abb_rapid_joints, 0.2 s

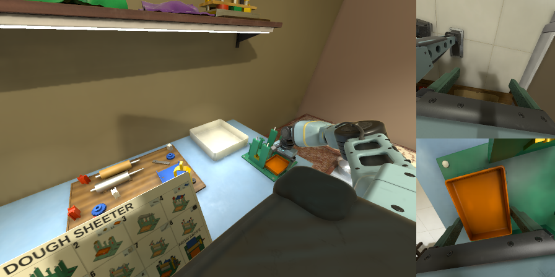R joints 90 76 -115 54 111 -59 -117, 347 -715 849, -1 -1 -100, 100 1 -1, 104. L joints -6 16 -26 40 -161 19 -170, 14 323 417, -1 0 -100, 2 100 -1, 110. Torso joints 500. Base. Camera 109 -49 1440, 67 -46 -59, -57 -82 0
T_ROB_R: MoveAbsJ [89.8,75.9,-115.4,54.5,110.7,-58.8,-117.2], vmax, fine, tool0;
T_ROB_R: g_MoveTo 103.7;
T_ROB_L: MoveAbsJ [-5.9,15.7,-26.0,40.3,-160.6,18.7,-169.9], vmax, fine, tool0;
T_ROB_L: g_MoveTo 110.0;
Set_torso [499.9];
Set_base [0.0,0.0,0.0];

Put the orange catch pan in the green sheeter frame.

T_ROB_R: MoveAbsJ [89.9,76.0,-115.4,54.6,110.6,-58.8,-117.1], vmax, fine, tool0;
T_ROB_R: g_MoveTo 110.0;
Set_base [0.1,-0.1,0.0];
